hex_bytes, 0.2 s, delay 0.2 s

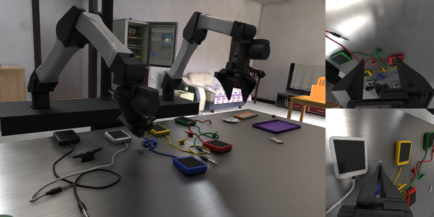R -73 245 759, 26 81 52, 74 -51 43, 5. L 298 142 903, -22 95 -23, 52 -9 -85, 75. Camera 1088, 2 22 98, 100 -7 0

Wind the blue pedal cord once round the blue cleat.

81C80480281C7EE819FE3800800800800800800014
